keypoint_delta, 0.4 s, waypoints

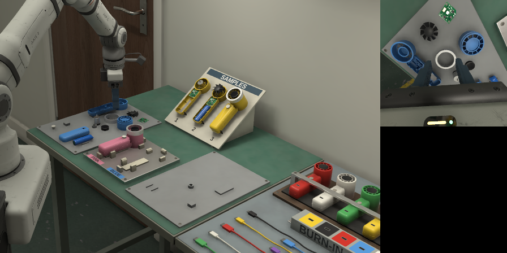R -224 875 1893, 0 100 0, 15 0 -99, 46. Base. Camera 942, 1 45 89, 100 -2 0

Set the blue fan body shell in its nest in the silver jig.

R476515557468501487531501515
